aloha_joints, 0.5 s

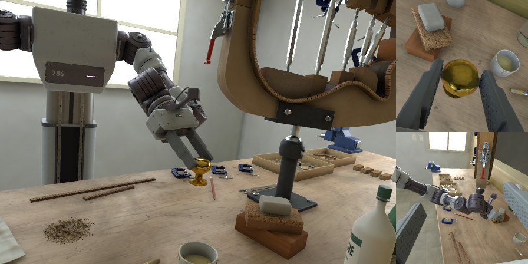R joints 62 66 -19 110 -48 51 -109, 435 -188 477, 6 100 -7, 94 -3 34, 104. L joints 50 24 -53 97 21 -94 -132, 698 205 139, 72 35 -60, 43 -90 -1, 47. Torso joints 739. Camera 1219 -80 326, -87 45 -20, 43 89 12
[0.870, 0.412, -0.920, 1.690, 0.367, -1.645, -2.306, 0.45, 1.089, 1.153, -0.329, 1.928, -0.838, 0.891, -1.902, 1.00, 0.739]

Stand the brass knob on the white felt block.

[1.095, 0.312, -0.911, 1.145, 0.351, -1.614, -2.163, 0.36, 1.087, 1.153, -0.327, 1.929, -0.837, 0.892, -1.901, 1.00, 0.739]
